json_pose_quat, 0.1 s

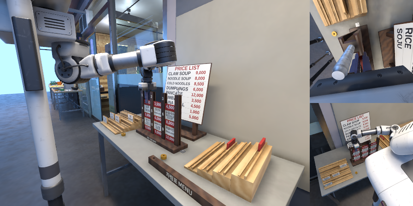R 667 108 229, 1 0 -100, 100 0 1, 9. Base. Camera 131 -670 391, 60 78 -18, 79 -61 -1
{"arm": {"position": [0.667, 0.108, 0.229], "rotation": [0.003, 0.707, 0.707, 0.005], "gripper": 0.009}, "base": [0.000, 0.000, 0.000]}

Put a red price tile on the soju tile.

{"arm": {"position": [0.668, 0.108, 0.227], "gripper": 0.031}}
